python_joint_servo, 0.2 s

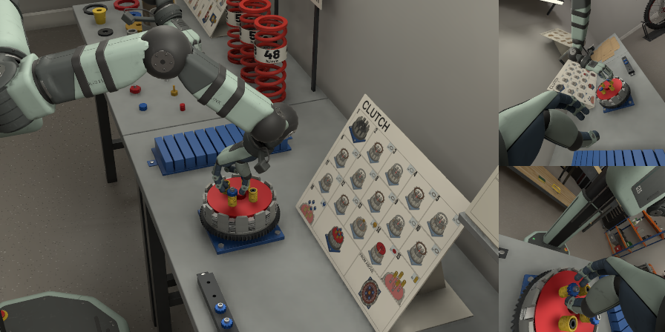R joints 113 16 -11 68 -59 -69 -106, 472 -263 125, 1 0 -100, -74 67 0, 27, tips 13 19 104, 20 59 105, 5 59 105, -9 34 56. L joints 139 28 30 117 -6 -11 -54, 458 30 253, -5 -26 -97, -51 84 -20, 29, tips 13 -18 105, 20 -60 105, 5 -60 106, -8 -34 55. Torso joints 698. Base. Camera 95 -1469 1054, 27 78 -57, 94 -33 -1
right.servo_j([1.967, 0.280, -0.198, 1.180, -1.036, -1.211, -1.852])
right.gripper.move(0.027)
right.move_thumb(0.013, 0.019, 0.104)
right.move_index(0.020, 0.059, 0.105)
right.move_middle(0.005, 0.059, 0.105)
right.move_ring(-0.009, 0.034, 0.056)
left.servo_j([2.430, 0.491, 0.522, 2.039, -0.101, -0.195, -0.941])
left.gripper.move(0.029)
left.move_thumb(0.013, -0.018, 0.105)
left.move_index(0.020, -0.060, 0.105)
left.move_middle(0.005, -0.060, 0.106)
left.move_ring(-0.008, -0.034, 0.055)
torso.move(0.698)
base.move(0.000, 0.000, 0.000)

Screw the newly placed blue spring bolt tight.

right.servo_j([1.882, 0.159, -0.240, 1.029, -1.179, -1.400, -2.055])
left.servo_j([2.431, 0.492, 0.521, 2.040, -0.101, -0.195, -0.941])
